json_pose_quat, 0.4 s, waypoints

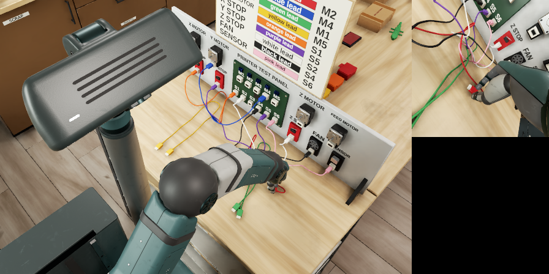R 13 575 22, 14 -9 -99, -25 96 -12, 2, tips 15 34 125, 16 59 125, 6 44 74. Base. Camera 296 27 1009, -45 42 -78, 69 73 -1
{"arm": {"position": [0.013, 0.575, 0.022], "rotation": [0.065, -0.129, 0.988, -0.053], "gripper": 0.002, "thumb": [0.015, 0.034, 0.125], "index": [0.016, 0.059, 0.125], "middle": [0.006, 0.044, 0.074]}, "base": [0.000, 0.000, 0.000]}

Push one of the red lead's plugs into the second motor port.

{"arm": {"position": [0.013, 0.573, 0.022], "rotation": [0.065, -0.128, 0.989, -0.040], "gripper": 0.005, "thumb": [0.015, 0.033, 0.125], "index": [0.015, 0.063, 0.125]}}
